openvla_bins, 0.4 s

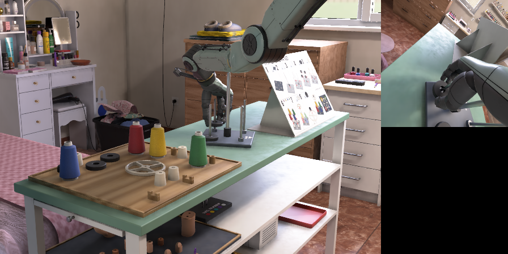R 89 -26 1753, 0 97 24, 69 -18 70, 49, tips 19 19 148, 31 87 150, 8 86 150, -13 52 67. Base. Camera 464, 1 -97 -25

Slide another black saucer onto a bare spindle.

128 133 129 128 128 128 76 128 128 128 128 128 128 128 128 128 128 128 128 128 128 128
